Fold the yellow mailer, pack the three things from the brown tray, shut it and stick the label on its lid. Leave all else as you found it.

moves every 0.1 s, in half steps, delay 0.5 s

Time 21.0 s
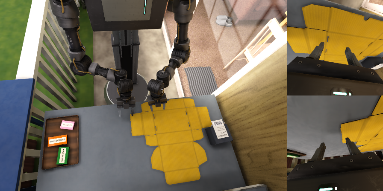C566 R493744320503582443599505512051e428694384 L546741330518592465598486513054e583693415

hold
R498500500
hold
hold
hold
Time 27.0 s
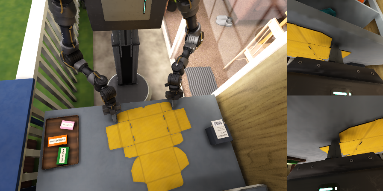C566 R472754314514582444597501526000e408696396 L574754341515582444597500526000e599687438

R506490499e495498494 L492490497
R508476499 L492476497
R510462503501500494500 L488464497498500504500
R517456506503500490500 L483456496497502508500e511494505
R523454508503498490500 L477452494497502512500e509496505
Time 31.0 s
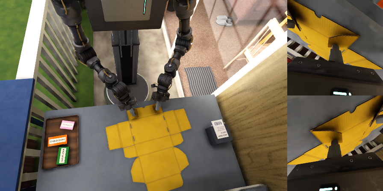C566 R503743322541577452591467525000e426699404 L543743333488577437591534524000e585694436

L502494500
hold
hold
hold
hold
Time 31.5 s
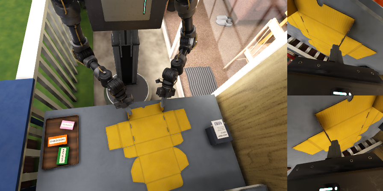C566 R497733320539578451592469525000e424699404 L549733334490578438592531524000e591692436

hold
R496500500500502500500 L496500498 B500500502
R492500499 L494500497 B500500506
R490500499500502500500 L491500495500502500500 B500500511
R488500499500504500500 L491500495500504500500 B500500515
R486500500 L487500491500504500500 B500500518
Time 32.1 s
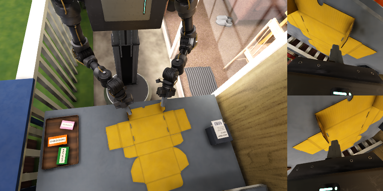C566 R497733320539578451592469525000e424699404 L549733334490578438592531524000e591692436

R480500498500504502500 L481500490500504500500 B500500520
R474500497500506500500 L474500487500506500500 B500500522
R468500498500508500500 L472500485500508500500 B500500522
R466500498500508500500 L470500483500508500500 B500500521
R465500496500508500500 L470500483500508500500 B500500519
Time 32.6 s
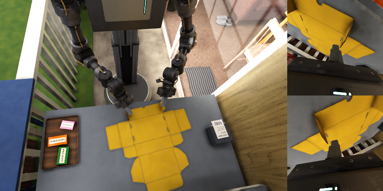C566 R499733321540578452592469526000e424699403 L550733335491578438591531526000e590692439

R465500496500508500500 L470500483500508500500 B500500517
R468500498500508500500e476498503 L472498483500508500500 B500500514
R472500497500508500500 L474500485500508500500 B500500510
R478500498500506500500 L481500488500506500500 B500500505
R482500498500504500500 L483500490500504500500
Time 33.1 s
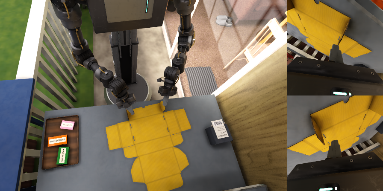C566 R501733321541578453591469528000e423699400 L552733336492578438591531527000e586694441

R484500500500504500500 L485500494500504500500
R488500499 L489500495
L496500496
R498500498 L498500498
hold
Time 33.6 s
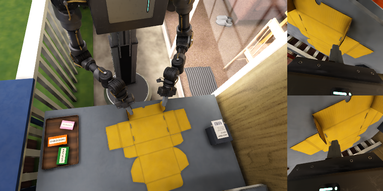C566 R499733320540578452592469526000e419699399 L550733335491578438592531525000e584695440

hold
hold
R499494452499500506500 L528494459501500494500
R497488402497500512500 L555488417503500488500
R492490368496500515500 L575490391504500485500
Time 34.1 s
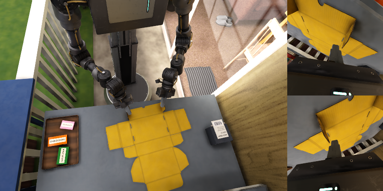C566 R496733320539578451592469524000e418699400 L548733333490578438592531524000e583695439

R486500369498500514500 L579502395506500485500
R472508376498500514500 L586508404504500485500
R465512385495500513500 L587512414502500486500
R459524386495500513500 L592522418502500486500
R462536390495500513500 L586534420502500486500
R463556401496500515500 L577556431502500486500
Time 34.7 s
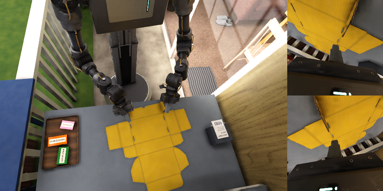C566 R495732301533580449594477525000e427697384 L559732318496580440594523524000e584692421

R467570423496502515500 L563570449503500488500
R477552456 L541554473503498490500
R488524483498500504500 L521524490
R496506498
hold
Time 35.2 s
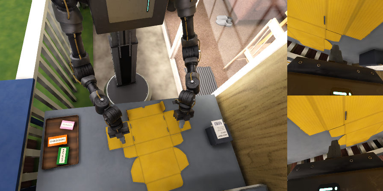C566 R487738272524581447596489526000e430689363 L581738296506581442596511525000e589683401

L498502502
hold
L500502500
hold
hold
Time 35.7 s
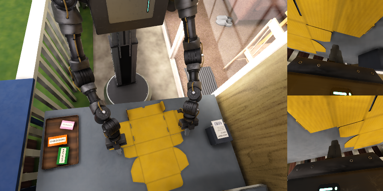C566 R483747263519582446597495525000e432686357 L588747291511582443597505525000e588680396

R500498502
hold
R500500502
hold
hold
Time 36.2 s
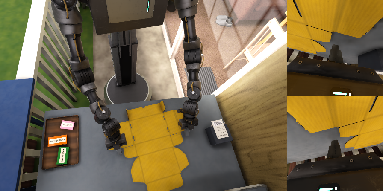C566 R483747263519582446597495525000e432686357 L588747291511582444597505526000e588681396

hold
R504520502499500506500 L496520498501502494500
R508540501497500510500 L492540497503502490500
R508542503 L492542497
R506528499498500504500 L496528496
R513514505 L490514497
